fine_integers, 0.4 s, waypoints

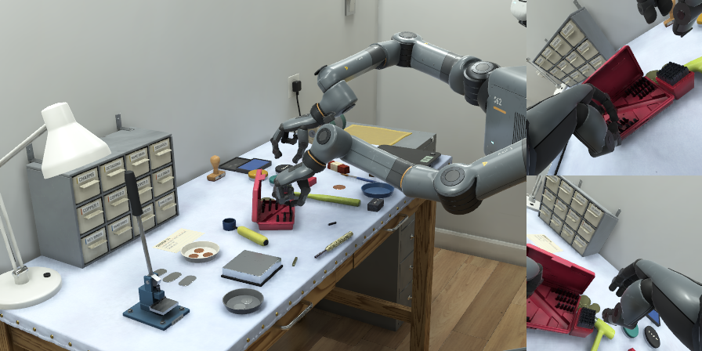R 613 -324 143, 24 -5 -97, 84 -49 24, 34, tips 17 22 123, 26 72 124, 6 72 125, -13 40 67. L 646 -176 51, 5 -1 -100, -95 31 -5, 0, tips 17 -37 107, 24 -53 108, 6 -45 64, -14 -42 57. Camera 1025 1453 760, -18 -92 -35, -98 20 -4
61331,-32353,14292,25604,14896,2825,3363,1703,2174,12342,2583,7215,12441,560,7158,12463,-1312,4041,6662,64567,-17610,5127,-18334,25142,-609,0,1709,-3657,10697,2450,-5318,10839,560,-4473,6351,-1351,-4238,5673

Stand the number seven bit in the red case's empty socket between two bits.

61385,-32323,14311,25603,14895,2823,3411,1693,2177,12346,2570,7221,12439,560,7174,12469,-1331,4039,6673,64391,-17642,3672,-18332,25141,-657,0,1810,-4050,10499,2447,-5061,10676,560,-4376,6472,-1340,-4242,5664
